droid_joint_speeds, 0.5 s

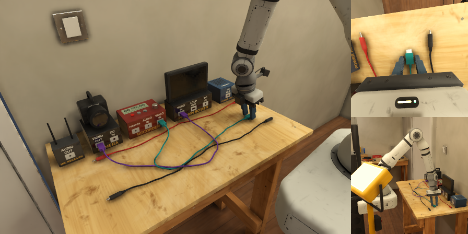R joints 12 40 124 -46 22 130, 468 -144 20, -4 -26 -96, -99 14 0, 29. Torso joints 547. Base. Camera 36 528 500, 68 -50 -53, -62 -78 -6

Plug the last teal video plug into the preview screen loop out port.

[0.00, 0.03, -0.01, -0.02, -0.01, 0.02, 1.00, 0.000, 0.000, 0.000, 0.000]
